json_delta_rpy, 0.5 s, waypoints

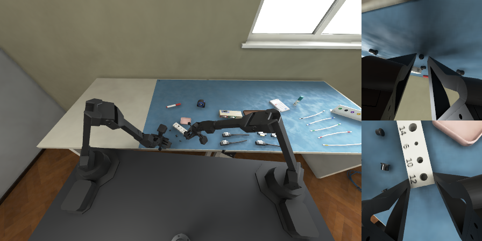R 377 0 21, 31 41 -86, 79 -62 -1, 39. L 318 147 15, 64 -27 -72, 39 92 0, 21. Camera -130 6 761, 64 5 -76, 8 -100 0

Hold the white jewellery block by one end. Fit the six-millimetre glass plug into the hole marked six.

{"right": {"position": {"x": 1.1, "y": 0.2, "z": 0.1}, "rotation": {"roll": -0.1, "pitch": -0.3, "yaw": 0.2}, "grip": 0.52}, "left": {"position": {"x": 1.5, "y": 0.2, "z": 0.0}, "rotation": {"roll": -0.3, "pitch": -0.3, "yaw": 1.0}, "grip": 0.06}}
